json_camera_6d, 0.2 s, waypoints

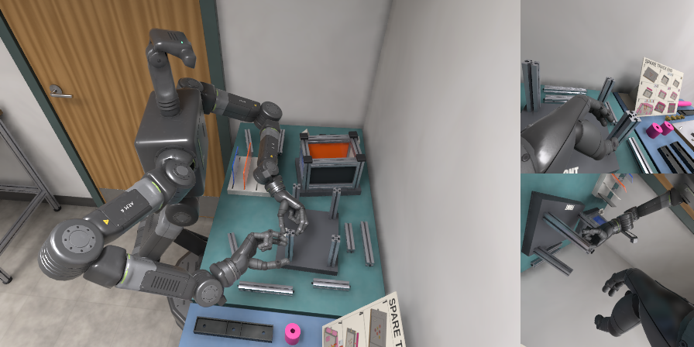R 60 204 891, 100 -3 -1, -2 -69 72, 43, tips 15 17 124, 24 75 125, 6 76 125, -10 40 66, -22 39 59. L 101 188 1110, -10 97 -22, -99 -7 14, 28, tips 15 -24 124, 24 -67 126, 7 -67 125, -10 -43 56, -22 -41 51. Base. Camera 1904, -3 -71 -70
{"right": {"position": [0.060, 0.204, 0.891], "rotation": [0.028, 0.719, 0.695, -0.016, -0.695, 0.719], "gripper": 0.043, "thumb": [0.015, 0.017, 0.124], "index": [0.024, 0.075, 0.125], "middle": [0.006, 0.076, 0.125], "ring": [-0.010, 0.040, 0.066], "little": [-0.022, 0.039, 0.059]}, "left": {"position": [0.101, 0.188, 1.110], "rotation": [-0.115, -0.234, -0.965, -0.988, -0.073, 0.136], "gripper": 0.028, "thumb": [0.015, -0.024, 0.124], "index": [0.024, -0.067, 0.126], "middle": [0.007, -0.067, 0.125], "ring": [-0.010, -0.043, 0.056], "little": [-0.022, -0.041, 0.051]}, "base": [0.000, 0.000, 0.000]}

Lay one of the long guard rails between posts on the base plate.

{"right": {"position": [0.060, 0.203, 0.891], "rotation": [0.026, 0.719, 0.694, -0.015, -0.694, 0.720], "gripper": 0.043, "thumb": [0.015, 0.017, 0.124], "index": [0.024, 0.075, 0.125], "middle": [0.006, 0.076, 0.125], "ring": [-0.010, 0.040, 0.066], "little": [-0.021, 0.039, 0.059]}, "left": {"position": [0.109, 0.133, 1.086], "rotation": [-0.213, -0.270, -0.939, -0.954, -0.147, 0.259], "gripper": 0.052, "thumb": [0.015, -0.012, 0.124], "index": [0.024, -0.080, 0.126], "middle": [0.006, -0.080, 0.125], "ring": [-0.010, -0.041, 0.061], "little": [-0.021, -0.040, 0.055]}, "base": [0.000, 0.000, 0.000]}
